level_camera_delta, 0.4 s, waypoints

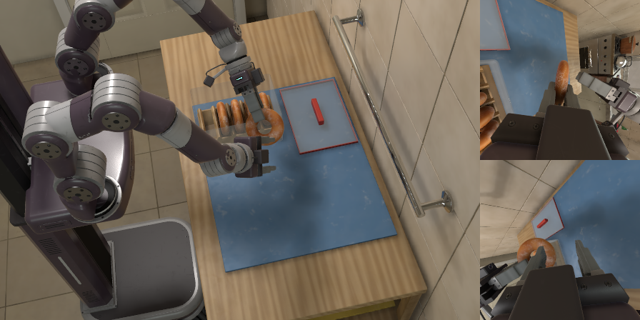R -20 1184 818, 48 70 53, -1 61 -79, 60. L -39 1169 928, 34 65 -68, -17 -67 -72, 21. Base. Camera 1392, -6 83 56, 100 8 0

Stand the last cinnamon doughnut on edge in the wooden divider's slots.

R533507458470490500500 L441500547525548479498 B500500500
